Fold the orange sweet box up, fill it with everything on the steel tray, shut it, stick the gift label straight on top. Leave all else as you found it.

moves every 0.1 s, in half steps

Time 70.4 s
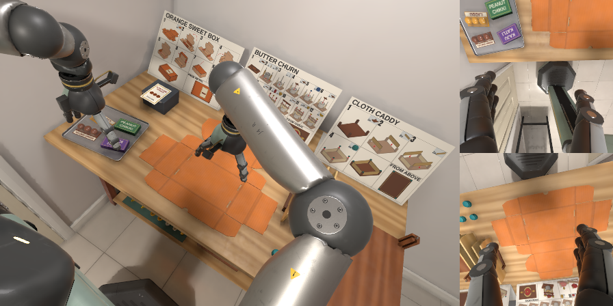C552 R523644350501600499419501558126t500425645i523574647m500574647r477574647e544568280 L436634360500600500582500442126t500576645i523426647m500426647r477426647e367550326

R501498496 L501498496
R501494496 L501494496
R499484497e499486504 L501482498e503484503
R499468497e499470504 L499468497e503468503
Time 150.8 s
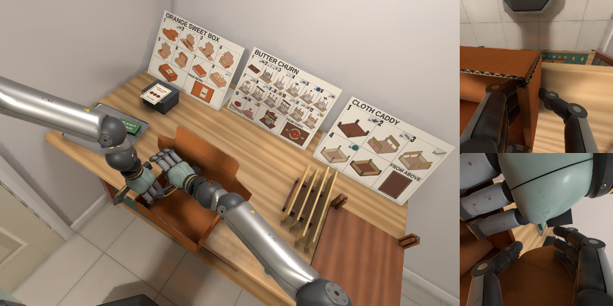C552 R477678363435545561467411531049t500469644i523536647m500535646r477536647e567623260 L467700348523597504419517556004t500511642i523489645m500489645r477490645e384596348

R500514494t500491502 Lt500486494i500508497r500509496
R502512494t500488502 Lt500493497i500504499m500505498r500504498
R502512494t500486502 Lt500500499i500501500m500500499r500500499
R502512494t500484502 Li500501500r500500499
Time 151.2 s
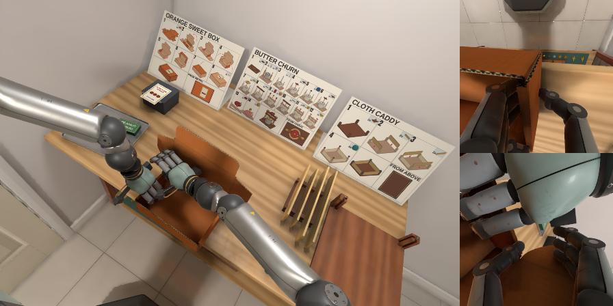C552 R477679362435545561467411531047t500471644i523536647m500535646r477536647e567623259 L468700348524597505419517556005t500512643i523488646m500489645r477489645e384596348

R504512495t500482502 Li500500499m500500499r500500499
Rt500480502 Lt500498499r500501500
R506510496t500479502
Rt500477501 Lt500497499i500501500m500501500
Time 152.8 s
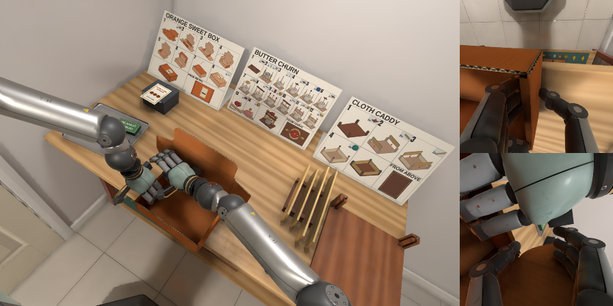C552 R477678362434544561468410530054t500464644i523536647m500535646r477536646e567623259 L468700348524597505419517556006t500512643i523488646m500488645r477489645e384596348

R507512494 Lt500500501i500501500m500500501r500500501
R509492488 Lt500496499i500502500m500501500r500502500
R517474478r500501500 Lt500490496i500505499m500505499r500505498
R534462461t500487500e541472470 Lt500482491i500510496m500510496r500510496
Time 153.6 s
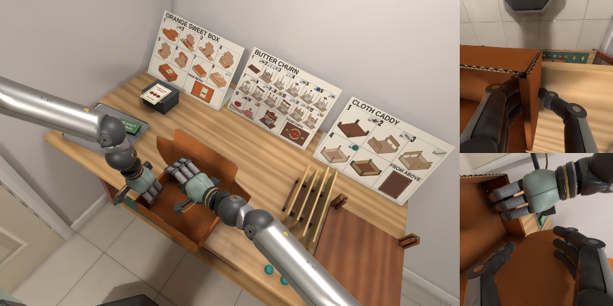C552 R493667346435546561466411531063t500455645i523536647m500535646r477536646e583614242 L468699348524597505419517556004t500510643i523488645m500489645r477489645e383596348

R591478416503476475500t500504500i500498500m500498500r500497500 L498498512
R592488423505460457500t500508500 L498498529m500514494
R596494427508446443500t500511500i500497500m500496500r500496500 L495498547500498500500
R596496427508442439500t500505500i500496500 L495498564500496500500
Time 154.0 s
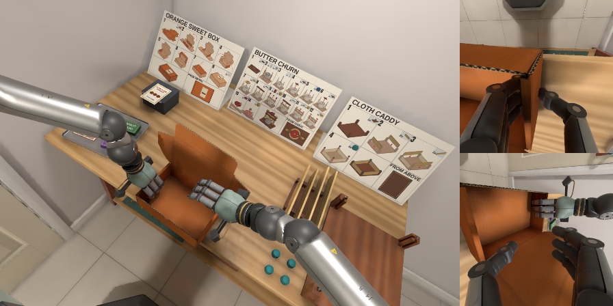C552 R514664328436562546436424513056t500460645i523534647m500534646r477534647e592598230 L467699355524597505419517556003t500510643i523489645m500489645r477489646e383596347

R596498425507440436500t500500499i500499500m500499500r500499500e509410493 L495498577e511492504
R595498422505440434500t500502500i500497500m500497500r500497500e503414497 L494498579500496500500e515492506
R597498423506440432500t500505500i500496500m500495500r500495500e500424494 L492498578e519498505
R598500421506438432500t500505500r500496500e498434489 L494498574e522498504
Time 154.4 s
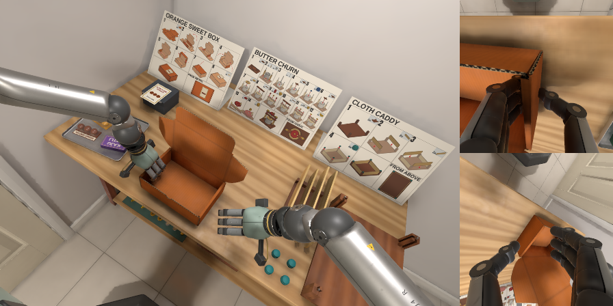C552 R535664311457586526411463474049t500464645i523531647m500530647r477530647e594581225 L466700372523597505417517554003t500510643i523489645m500489645r477489646e386595348

R595500422507440434500t500505500i500495500m500495500r500495500e498446482 L495498566500496500500e525498507
R595500422507442434500t500505500r500497500e500458472 L496498552
R586500430505448440500t500505500i500497500r500497500e500468472 L499498532500498504500t500480489i500511495m500512495r500513494
R563500446504460455500t500505500 L499496515497500509500t500486493i500508497m500509497r500510496
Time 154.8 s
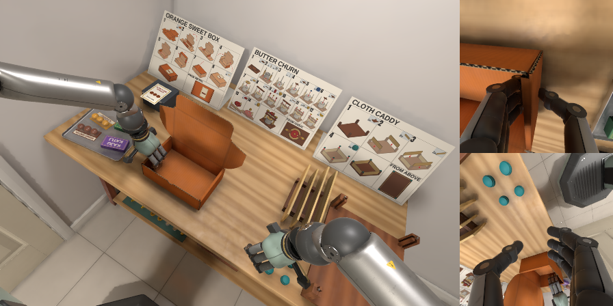C552 R556665295490597520423506437039t500469645i523526647m500526646r477526647e594572218 L465700384522597505416516552003t500510643i523489645m500489645r477489646e390594349

R538500467502474471500t500504499i500498500m500498500r500498500 L500496504495498513500t500492497i500505499m500505499r500506498
R518500485t500501500i500499500m500499500r500499500 L502498501495498513500t500498500i500501500m500501500r500501500
R506498496t500502500 L503500499495500513500t500500499i500500499m500500499r500500501
L500498500493500512500t500500499i500500499m500499499r500499500
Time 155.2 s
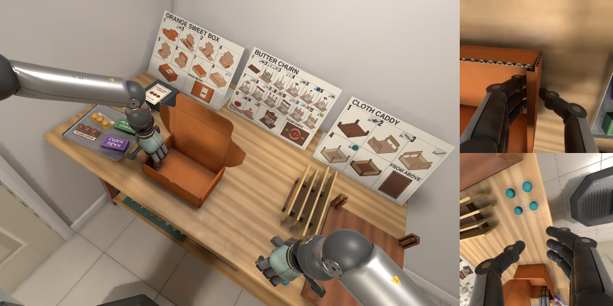C552 R561665291500598521432515428035t500472645i523525647m500525646r477525646e595571215 L465699385513599501415511551006t500512644i523488646m500488646r477489646e398593351

L499494497495498513500t500498498i500502499m500501499r500501499
L499486497497498514500t500498499i500501500m500501500r500501499
L501472498498500512500t500501500i500498500m500498500r500498500
L501454498501500509500t500506500i500493500m500493500r500491500
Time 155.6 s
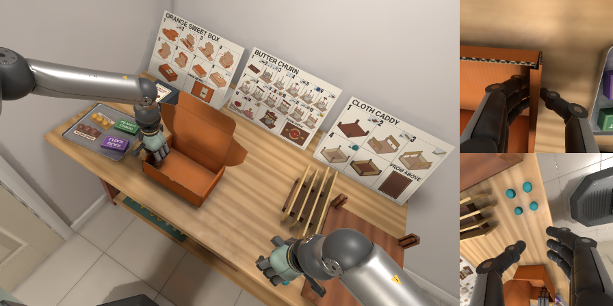C552 R561665291500598521432515428034t500473645i523525647m500525646r477525646e595571215 L465696385504600498414504551008t500513643i523487646m500487646r477488646e405591351

L499434497504500508500t500504500i500496500m500496500r500494500
L499416497502500505500t500507501i500495500m500494501r500493500
L499420497t500509501i500493500m500493501r500493500e503448499
L499456497t500511502i500491501m500491501r500492501
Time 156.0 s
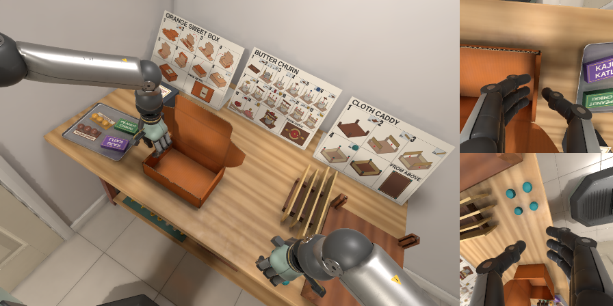C552 R561665291500598521432515428034t500473645i523525647m500525646r477525646e595571215 L466681385500600500414500550021t500519644i523481646m500481646r477480646e405582351

Lt500509501
L498500499m500495500r500496500
Li500498500
Lt500502500
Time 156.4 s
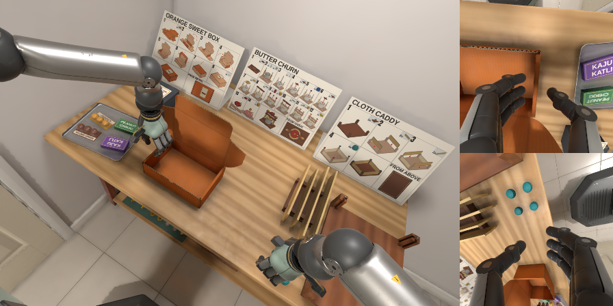C552 R561665291500598521432515428034t500473645i523525647m500525646r477525646e595571215 L466679385500600500414500551037t500528645i523474647m500473646r477474646e405581351

hold
R497500497 Li500499500
L497498497
hold
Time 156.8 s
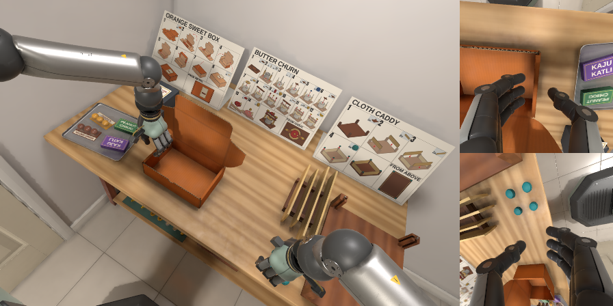C552 R561665291500598521432515429034t500473645i523525647m500525646r477525646e595571215 L465679385500600500414500550038t500528645i523473647m500473646r477473646e405581351

R498498499
hold
hold
B502507500
B505520501
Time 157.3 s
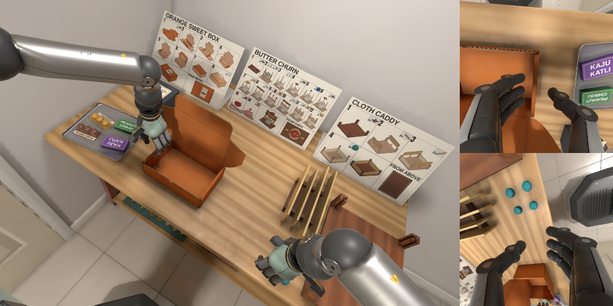C552 R560665292500598521432515429034t500473645i523525647m500525646r477525646e594571216 L464679385500600500414500550038t500528645i523473647m500473646r477473646e404581352

B509531501
B510533501
B508525501
hold
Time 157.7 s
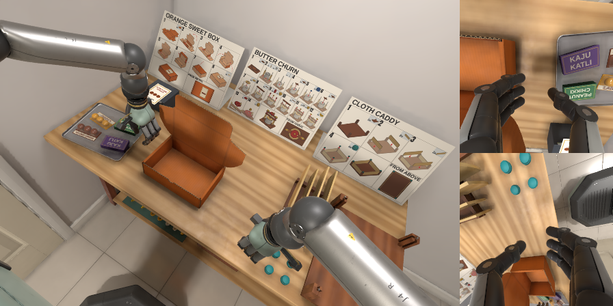C552 R549665304501598520432515428034t500473645i523525647m500525646r477525646e585571227 L453680397501600499413501550038t500529645i523473647m500473646r477473646e394581361

hold
R513500481502500501500
hold
hold
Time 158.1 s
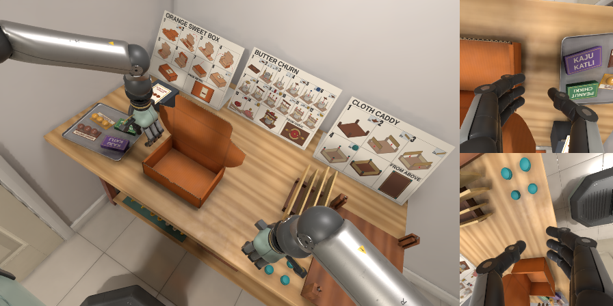C552 R552665300500598521432516428034t500473645i523525647m500525646r477525646e585571226 L456678394500600500414500550038t500529645i523473647m500473646r477473646e395580361

hold
hold
hold
hold
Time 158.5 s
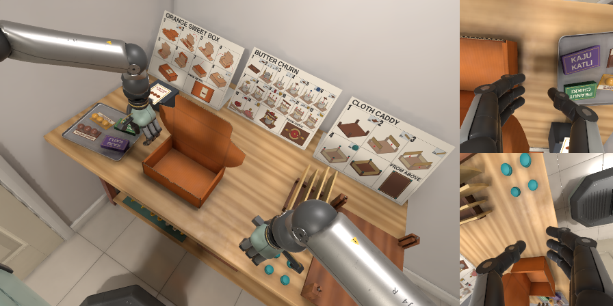C552 R551665302501598521432516428034t500473645i523525647m500525646r477525646e585571226 L455679395500600499414500550038t500529645i523473647m500473646r477473646e394581361

hold
L462496505500544500500t500503500i500497500m500497500r500497500
L423494512500588500500t500502500i500498500m500498500r500498500
L408492513501604498500t500505500i500495500m500495500r500495500
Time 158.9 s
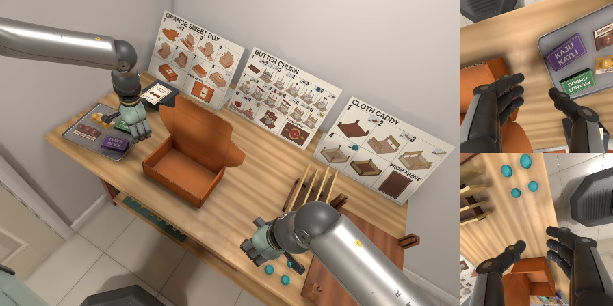C552 R551665302501598521432515428034t500473645i523525647m500525646r477525646e585571226 L445678397500600499441500581041t500530645i523471647m500471647r477471646e388579361

L408490513503606499500t500502500i500499500m500499500r500498500e437474487
L410490513503606499500t500505500i500496500m500496500r500496500e444474485
L419490511502598501500t500507500i500494500m500494500r500494500e454478485
L449494505500562500500t500509500i500491500m500491500r500491500
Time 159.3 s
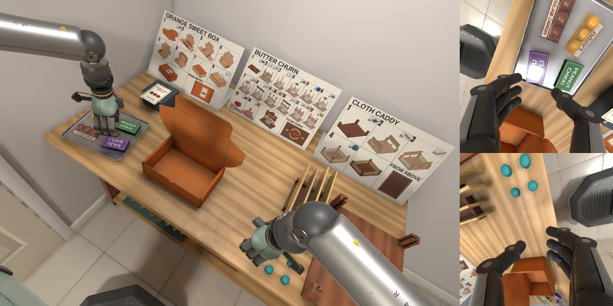C552 R551665301501598521432516428034t500473645i523525647m500525646r477525646e585571226 L426677399500600500511500599052t500535645i523466647m500466647r477466646e374573357

L485498501500522500500r500493500
hold
hold
L498540495500496500500e508530507
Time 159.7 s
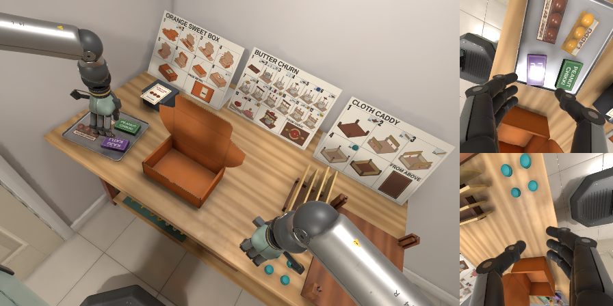C552 R551665302501598521432516428034t500473645i523525647m500525646r477525646e585571226 L426677400500600500516500599062t500541645i523461647m500461646r477461646e373573357

L496580494500494500500e513558511
L494592498500494500500
L498576499
L497560497502498501500
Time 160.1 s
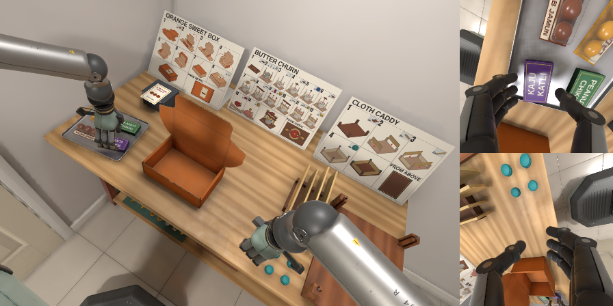C552 R551665302501598521432516428034t500473645i523525647m500525646r477525646e585571226 L425696399500600499512501599063t500541645i523461647m500461646r477461646e376584359

L499540497
L500520496
hold
hold
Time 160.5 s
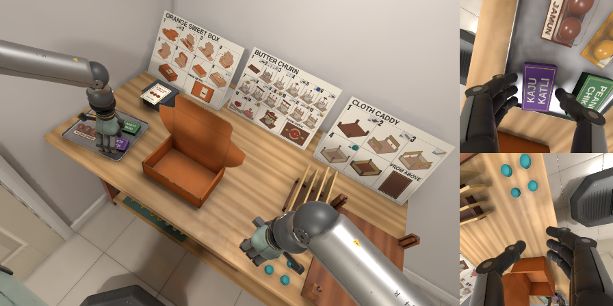C552 R551665302501598521432516428034t500473645i523525647m500525646r477525646e585571226 L425700399500600500512500599063t500541645i523461647m500461646r477461646e377587359

Lt500498500i500502500m500502500r500502500
Lt500495500i500505500m500505500r500505500
Lt500491500i500509500m500509500r500509500
Lt500489500i500511500m500511500r500511500
Lt500497500i500502500m500502500r500501500
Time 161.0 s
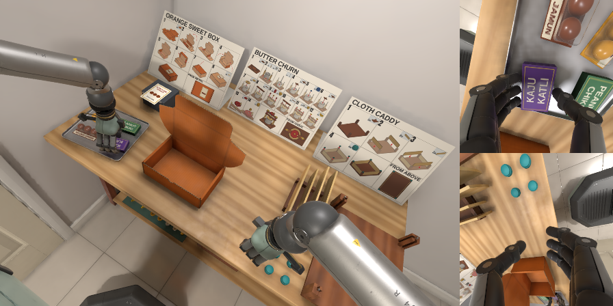C552 R551665302501598521432516428034t500473645i523525647m500525646r477525646e585571226 L425700399500600500512500599050t500535645i523468647m500468647r477468647e377587359

Lt500493498i500502499m500502499r500503499
Lt500488497i500504499m500504499r500505499
Lt500487497m500506499
Lt500487498i500507499m500508499r500508499
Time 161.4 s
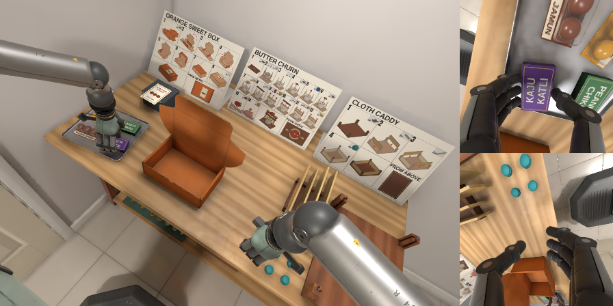C552 R551665302501598521432516428034t500473645i523525647m500525646r477525646e585571226 L425700399500600500512500599048t500533644i523468647m500468646r477467646e377587359

Li500508499
hold
Lt500487497r500508499
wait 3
L500498500
hold
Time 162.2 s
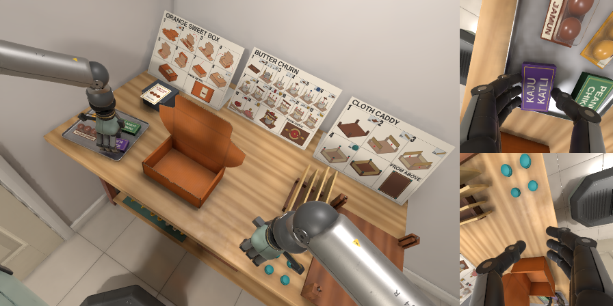C552 R551665302501598521432516428034t500473645i523525647m500525646r477525646e585571226 L425700399500600500512500599047t500533645i523469647m500468646r477468647e377587359

hold
hold
L501470496
L506438496
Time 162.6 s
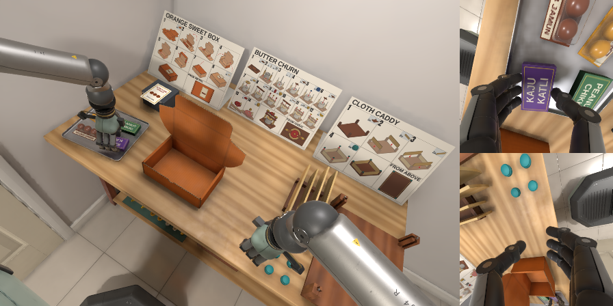C552 R551665302501598521432516428034t500473645i523525647m500525646r477525646e585571226 L426696399500600500512500599047t500533645i523469647m500468646r477468647e376586359

L518414492500496500500
L533412487500488500500
L550426480500466500500
L565446475498440499500e540484508
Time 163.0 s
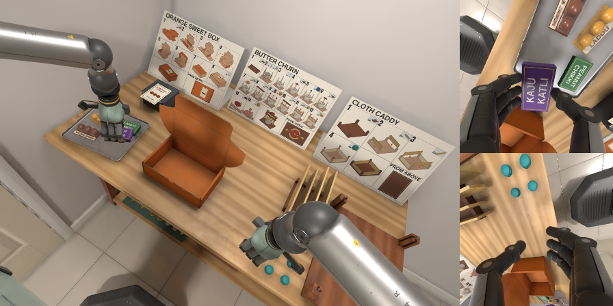C552 R551665301501598521432516428034t500473645i523525647m500525646r477525646e585571226 L435680396500600501493499600047t500533645i523469647m500468646r477468647e376579359

L574462474497422501500e552492511
L579474472497416501500e558496511
L586482464500422500500e569490509
L592486459500440500500e576490507
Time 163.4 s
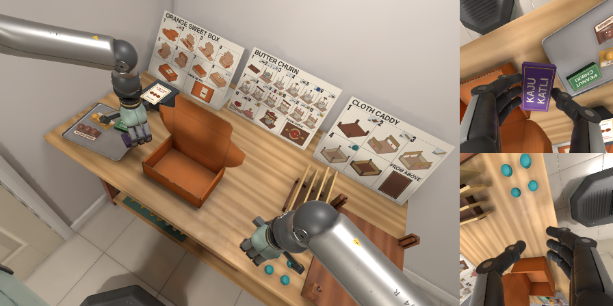C552 R551665302501598521432516428034t500473645i523525647m500525646r477525646e585571226 L453675390500600501440500580047t500533645i523469647m500468646r477468647e388576361

L599494451500458500500e588502505
L605500447498472499500e596496499
L606502445498478499500e598494494
L608500446501478498500e598504489
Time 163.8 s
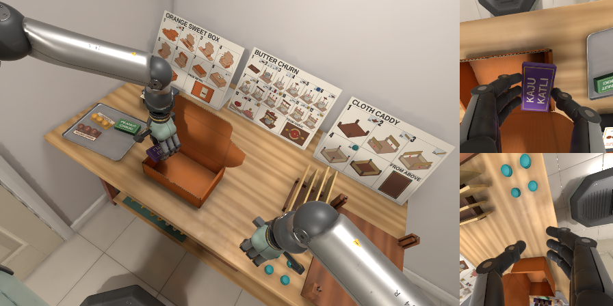C552 R551665302501598521432516428034t500473645i523525647m500525646r477525646e585571226 L476675379500600500424500565047t500533645i523469647m500468646r477468647e407575361

L603502447500480500500e595510484
L600502448500480500500
L590512452500482500500
L575526460501484498500
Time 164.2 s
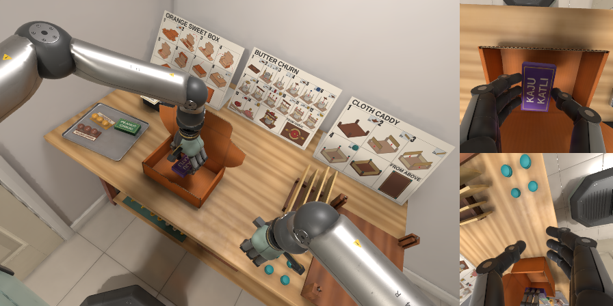C552 R551665301501598521432516428034t500473645i523525647m500525646r477525646e585571226 L497677368499600500415500553047t500533645i523469647m500468646r477468647e427578356

L543552477
L516574491501496498500
L501582498
L496576500
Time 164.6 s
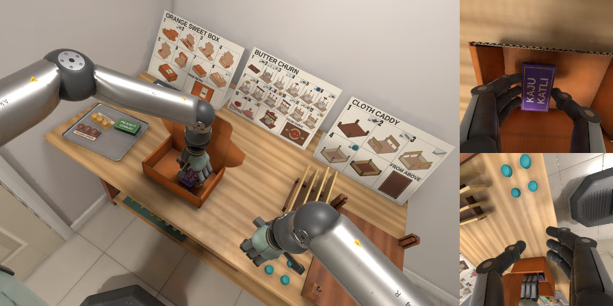C552 R551665302501598521432516428034t500473645i523525647m500525646r477525646e585571226 L502693366500600500413500550047t500533645i523469647m500468646r477468647e435588353

L496558500
L498538499t500490498i500505499m500505499r500506499
L497520497t500497500i500502500m500502500r500502500
Lt500501500i500499500m500499500r500499500
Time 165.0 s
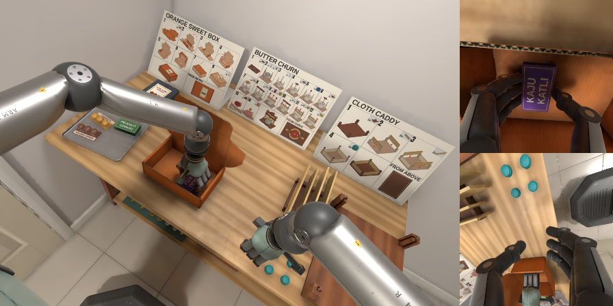C552 R551665301501598521432516428034t500473645i523525647m500525646r477525646e585571226 L502701366500600500413500550048t500534645i523468647m500468647r477468647e437595352

hold
Lt500501500i500499500m500499500r500499500
Li500499500m500499500r500499500
Lt500503500i500497500m500497500r500497500
hold
hold
Lt500501500i500498500
Li500499500
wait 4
L496498500
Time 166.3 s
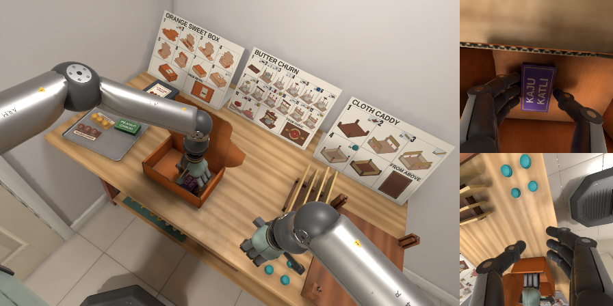C552 R551665301501598521432516428034t500473645i523525647m500525646r477525646e585571226 L502701366500600500413500550056t500538645i523464647m500464647r477464647e436595352

hold
hold
hold
L496462499e501472503
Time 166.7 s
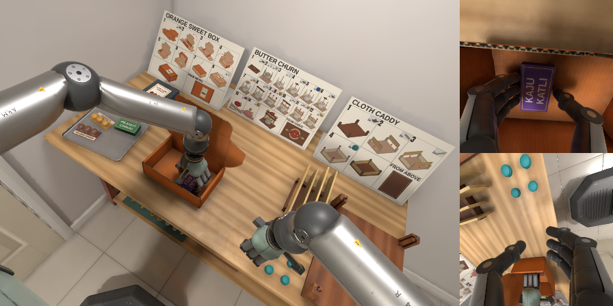C552 R551665301501598521432516428034t500473645i523525647m500525646r477525646e585571226 L501700366500600500413500550056t500538645i523464647m500464647r477464647e436595353

L494426498
L485408501500504500500
L466412506500510500500
L435432527500524500500
